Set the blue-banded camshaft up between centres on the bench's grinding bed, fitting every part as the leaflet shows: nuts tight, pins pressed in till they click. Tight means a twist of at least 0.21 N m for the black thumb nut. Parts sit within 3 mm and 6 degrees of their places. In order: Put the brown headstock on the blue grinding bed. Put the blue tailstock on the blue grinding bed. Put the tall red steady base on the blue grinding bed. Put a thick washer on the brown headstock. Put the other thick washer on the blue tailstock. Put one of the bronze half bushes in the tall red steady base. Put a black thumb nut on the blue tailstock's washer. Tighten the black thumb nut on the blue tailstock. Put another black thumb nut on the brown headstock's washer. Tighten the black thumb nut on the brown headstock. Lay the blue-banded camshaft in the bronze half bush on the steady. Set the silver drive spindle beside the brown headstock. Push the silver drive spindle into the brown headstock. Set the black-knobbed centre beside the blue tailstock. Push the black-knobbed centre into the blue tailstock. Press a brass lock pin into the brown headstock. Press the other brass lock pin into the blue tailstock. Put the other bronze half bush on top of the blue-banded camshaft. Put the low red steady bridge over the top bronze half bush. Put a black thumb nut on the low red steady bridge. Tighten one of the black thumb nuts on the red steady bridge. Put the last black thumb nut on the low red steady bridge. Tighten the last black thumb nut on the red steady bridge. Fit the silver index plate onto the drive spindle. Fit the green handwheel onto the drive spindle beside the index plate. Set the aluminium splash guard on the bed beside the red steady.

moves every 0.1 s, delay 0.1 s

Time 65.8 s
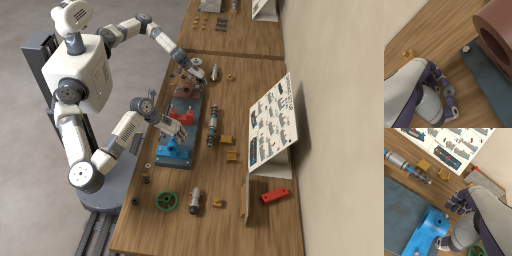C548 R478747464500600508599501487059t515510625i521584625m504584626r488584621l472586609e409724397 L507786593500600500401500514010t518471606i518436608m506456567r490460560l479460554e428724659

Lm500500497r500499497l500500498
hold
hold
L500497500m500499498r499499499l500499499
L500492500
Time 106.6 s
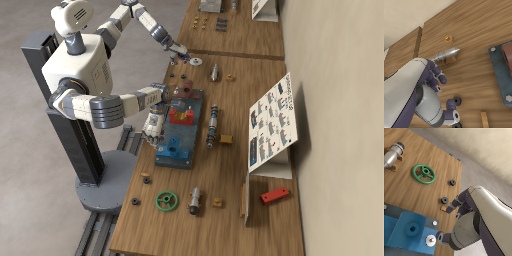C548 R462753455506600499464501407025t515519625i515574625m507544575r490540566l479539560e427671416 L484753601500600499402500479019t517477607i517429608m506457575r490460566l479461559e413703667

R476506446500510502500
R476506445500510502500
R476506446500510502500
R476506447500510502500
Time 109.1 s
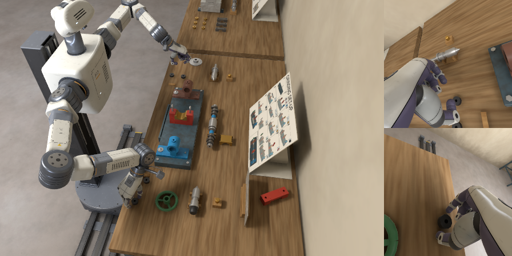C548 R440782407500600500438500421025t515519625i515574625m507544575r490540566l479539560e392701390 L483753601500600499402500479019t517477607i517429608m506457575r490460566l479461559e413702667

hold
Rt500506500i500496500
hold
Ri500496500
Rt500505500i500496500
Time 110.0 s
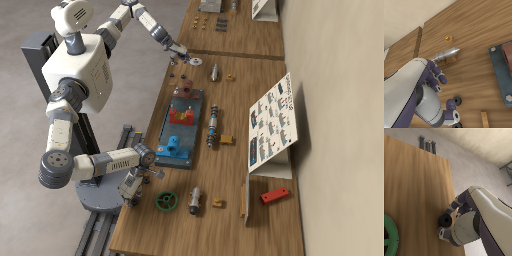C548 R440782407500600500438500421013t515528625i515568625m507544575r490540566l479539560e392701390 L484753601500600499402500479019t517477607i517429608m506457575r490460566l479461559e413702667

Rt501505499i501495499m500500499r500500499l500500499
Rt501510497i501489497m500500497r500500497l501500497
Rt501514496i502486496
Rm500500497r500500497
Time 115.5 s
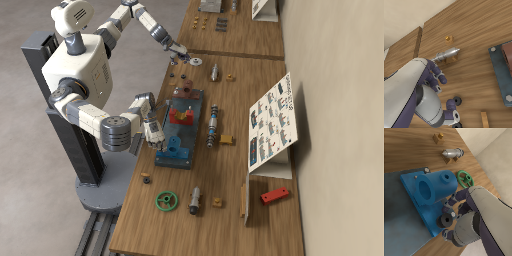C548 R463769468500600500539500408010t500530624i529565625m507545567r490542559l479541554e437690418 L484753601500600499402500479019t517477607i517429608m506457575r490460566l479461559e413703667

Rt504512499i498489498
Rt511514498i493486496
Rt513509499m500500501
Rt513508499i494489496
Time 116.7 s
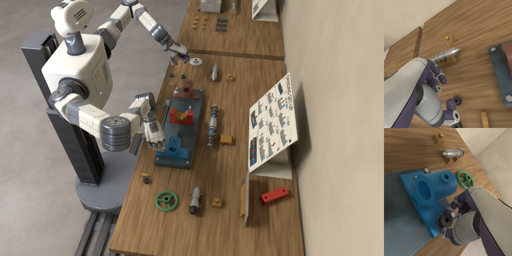C548 R463769468500600500539500408011t513529625i516566625m507545569r490542562l478541556e437690418 L484753601500600499402500479019t517477607i517429608m506457575r490460566l479461559e413703667

Rt504498500i499502500
Rt502496499i499504499
Rt500497499i501503499
Rt492499500i507501500
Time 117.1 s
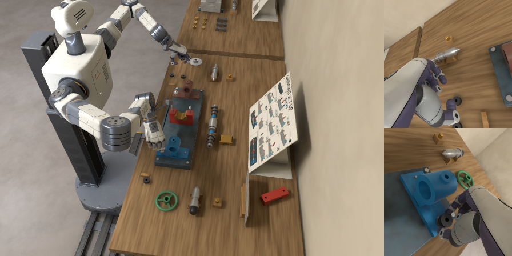C548 R463769468500600500539500408016t516526624i515570625m507545570r490542562l478541556e437690418 L484753601500600499402500479019t517477607i517429608m506457575r490460566l479461559e413703667

Rt486503500i513497500
R500500500t484508500i515493500
Rt490509500i510492500
Rt499511500i501490499
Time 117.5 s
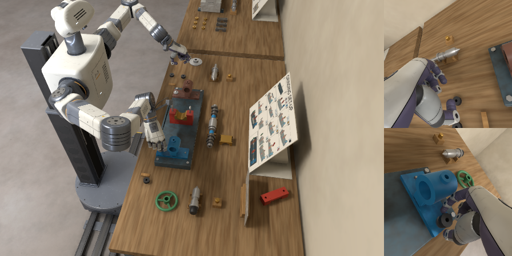C548 R463769468500600500539500408008t499531624i530564625m507545570r490542562l478541556e437690418 L483753601500600499402500479019t517477607i517429608m506457575r490460566l479461559e413703667

Rt509514499i495487497
Rt512515497i492485495
Rt514509499i494489496
Rt514509499i494489496
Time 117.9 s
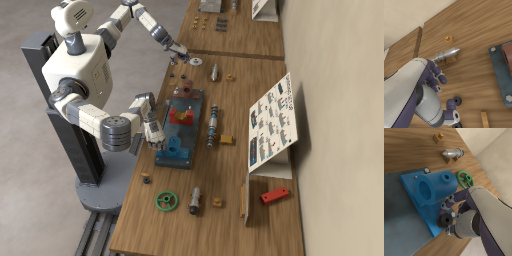C548 R463769468500600500539500408002t500536624i529560625m507545570r490542562l478541556e437690418 L484753601500600499402500479019t517477607i517429608m506457575r490460566l479461559e413703667

Rt514509498i493489496
Rt514510497i493489495
Rt514512496i493488495
Rt513513495i494487495
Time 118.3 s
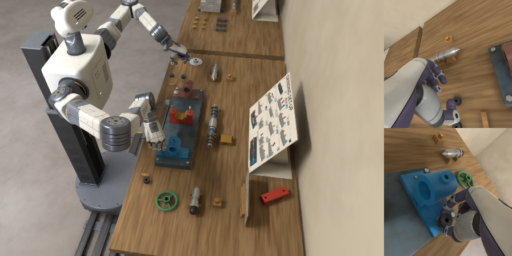C548 R463769468500600500539500408008t507532625i524564625m507545570r490542562l478541556e437690418 L484753601500600499402500479019t517477607i517429608m506457575r490460566l479461559e413703667

Rt512515495i494486495
Rt510516494
Rt508517494
Rt502499499i499501500
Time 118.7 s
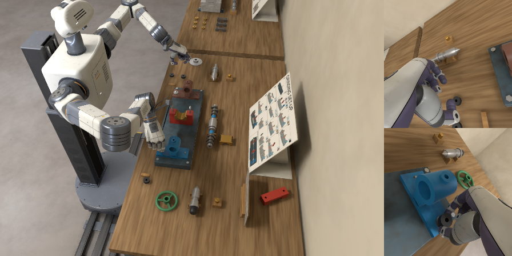C548 R463769468500600500539500408010t515530625i515565625m507545570r490542562l478541556e437690418 L483753601500600499402500479019t517477607i517429608m506457575r490460566l479461559e413703667

Rt501496500i499504500
Rt500496500i499505500
Rt495497500i504503500
Rt488501500i511499500
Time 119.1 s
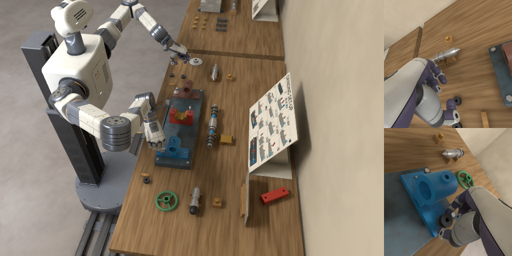C548 R463769468500600500539500408017t515526624i515570625m507545570r490542562l478541556e437690418 L484753601500600499402500479019t517477607i517429608m506457575r490460566l479461559e413703667

Rt484506500i515494500
Rt486508500i512492500
Rt496510499i505491499
Rt506513499i497488498
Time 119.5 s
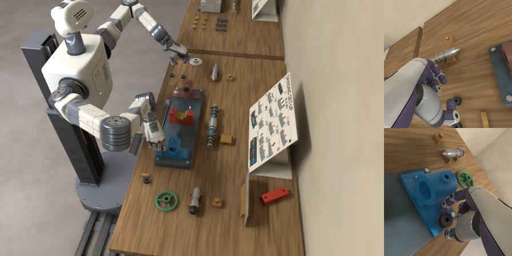C548 R463769468500600500539500408006t498533625i531562625m507545570r490542562l478541556e437690418 L483753601500600499402500479019t517477607i517429608m506457575r490460566l479461559e413703667

Rt512515498i493486496
Rt513509499i493489496
Rt513508499
Rt513508498
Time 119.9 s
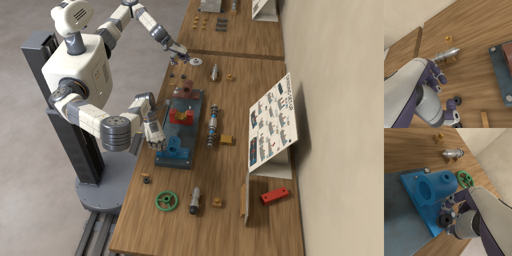C548 R463769468500600500539500408001t502536624i528560625m507545570r490542562l478541556e437690418 L484753601500600499402500479019t517477607i517429608m506457575r490460566l479461559e413703667

Rt513510497i494489495
Rt513511496i493489495
Rt513512496i492488495
Rt513513495
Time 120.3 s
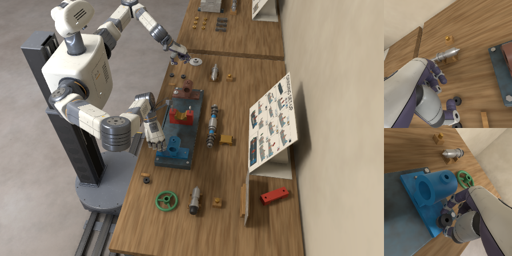C548 R463769468500600500539500408008t507532624i522564625m507545570r490542562l478541556e437690418 L484753601500600499402500479019t517477607i517429608m506457575r490460566l479461559e413703667

Rt512515495i495486495
hold
Rt504500500i497501500
Rt502497499i499504500
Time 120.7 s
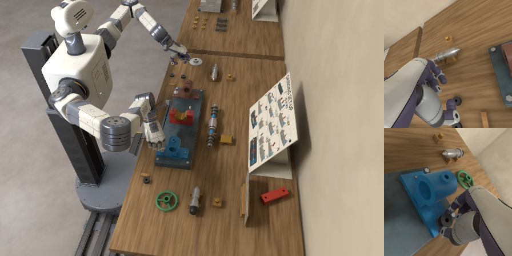C548 R463769468500600500539500408011t515529625i515566625m507545570r490542562l478541556e437690418 L484753601500600499402500479019t517477607i517429608m506457575r490460566l479461559e413703667

Rt501496500i499505500
Rt498497499i502503499
Rt491499500i509500500
Rt485504500i514496500
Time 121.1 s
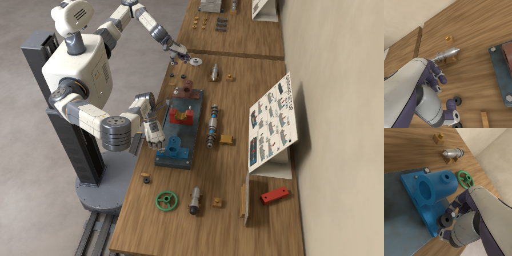C548 R463769468500600500539500408017t513526624i518570625m507545570r490542562l478541556e437690418 L484753601500600499402500479019t517477607i517429608m506457575r490460566l479461559e413703667

Rt484508500i514492500
Rt492509500i508492500
Rt502511499i500490498
Rt510514498i494487496
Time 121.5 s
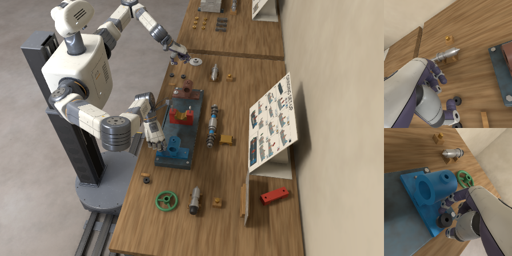C548 R463769468500600500539500408003t499535624i531561625m507545570r490542562l478541556e437690418 L483753601500600499402500479019t517477607i517429608m506457575r490460566l479461559e413703667

Rt511514498i492485495
Rt513509499i494489496
Ri494490497
Rt514509498i494490496
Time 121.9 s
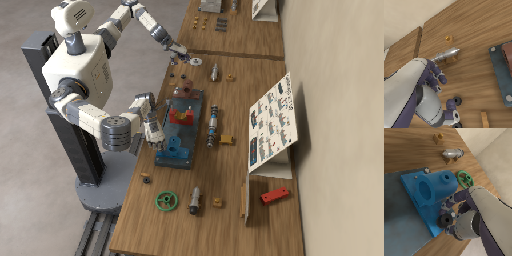C548 R463769468500600500539500408002t502535624i528560625m507545570r490542562l478541556e437690418 L484753601500600499402500479019t517477607i517429608m506457575r490460566l479461559e413703667

Rt514510497i493489495
R500501500t514512496i493488495
Rt514513495i493487495
Rt513515495
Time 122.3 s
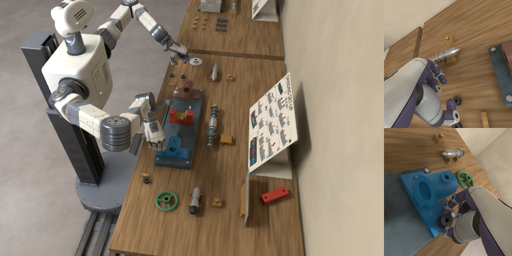C548 R463769468500600500539500408009t508531625i521564625m507545570r490542562l478541556e437690418 L484753601500600499402500479019t517477607i517429608m506457575r490460566l479461559e413703667

Rt512516494i497485495
Ri499485495
Rt504499500i498502500
Rt502496500i499505500
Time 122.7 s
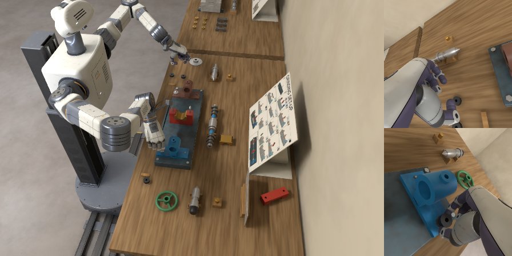C548 R463769468500600500539500408012t515529624i515566625m507545570r490542562l478541556e437690418 L483753601500600499402500479019t517477607i517429608m506457575r490460566l479461559e413703667

Rt500496500
Rt494499500i505502500
Rt487503500i512497500
Rt484507500i515493500
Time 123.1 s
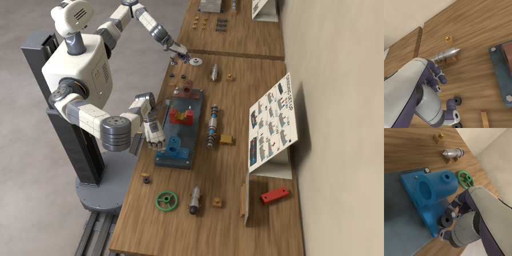C548 R463769468500600500539500408016t509526625i520570625m507545570r490542562l478541556e437690418 L484753601500600499402500479019t517477607i517429608m506457575r490460566l479461559e413703667

Rt488509499i511492499
Rt498510499i503491498
Rt507513499i496488497
Rt512514498i493485496
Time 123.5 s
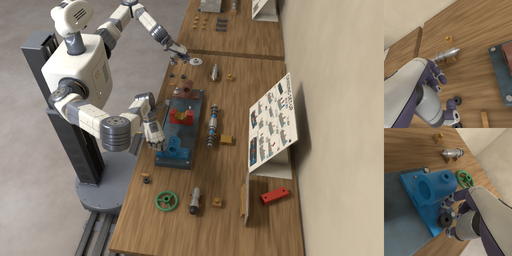C548 R463769468500600500539500408002t500536624i530561624m507545570r490542562l478541556e437690418 L483753601500600499402500479019t517477607i517429608m506457575r490460566l479461559e413703667

Rt513509500i493488497
Rt514509499
Rt514509498i494489495
Rt514510497i494488495
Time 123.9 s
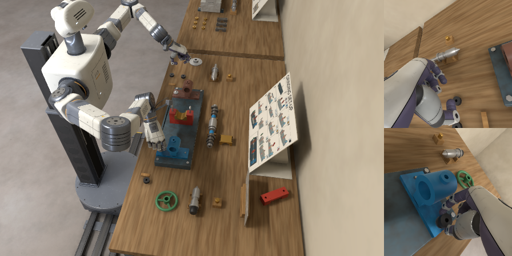C548 R463769468500600500539500408004t503534625i527562626m507545570r490542562l478541556e437690417 L483753601500600499402500479019t517477607i517429608m506457575r490460566l479461559e413703667

Rt514511496i493488494
Ri493487495
Rt513514495i494486495
Ri495485495
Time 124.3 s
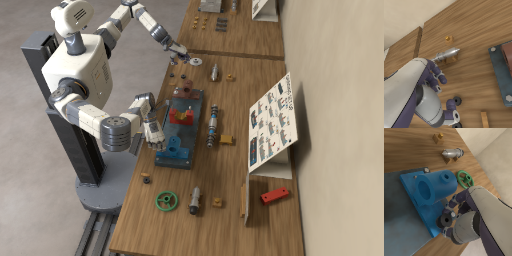C548 R463769468500600500539500408010t510530625i519565625m507545570r490542562l478541556e437690417 L483753601500600499402500479019t517477607i517429608m506457575r490460566l479461559e413703667

Rt510516494i498485495
Rt503499500i498501500
Rt501497499i499504500
Rt501496500i500505500
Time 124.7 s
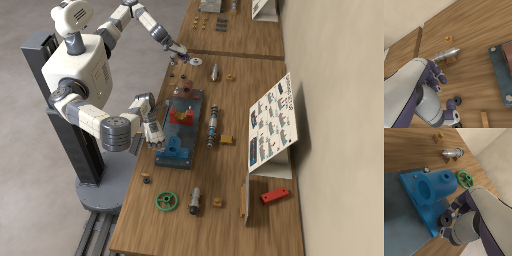C548 R463769468500600500539500408013t515528624i515567625m507545570r490542562l478541556e437690418 L483753601500600499402500479019t517477607i517429608m506457575r490460566l479461559e413703667

Rt497497500i503503500
Rt490500500i510500500
Rt484505500i514495500
Rt485508500i514492500
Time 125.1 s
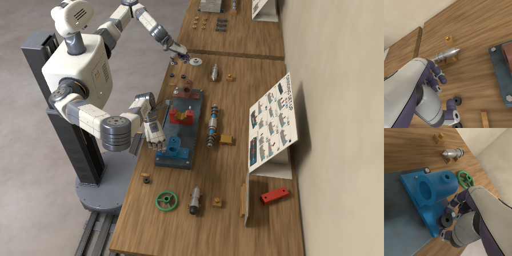C548 R463769468500600500539500408015t506527624i524569625m507545570r490542562l478541556e437690418 L484753601500600499402500479019t517477607i517429608m506457575r490460566l479461559e413703667

Rt493509500i506491499
Rt504512499i498489498
Rt511515498i493486496
Rt513509499
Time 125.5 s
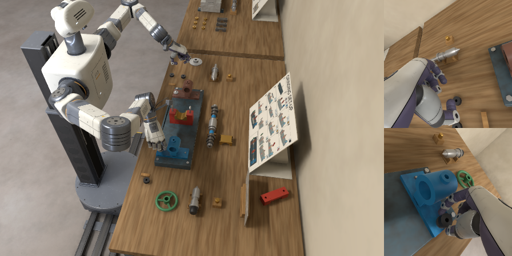C548 R463769468500600500539500408000t501537624i529559625m507545570r490542562l478541556e437690418 L484753601500600499402500479019t517477607i517429608m506457575r490460566l479461559e413703667

Rt513508499i494490497
Ri494490496
Rt513510497i494490495
Rt513511496i494489495
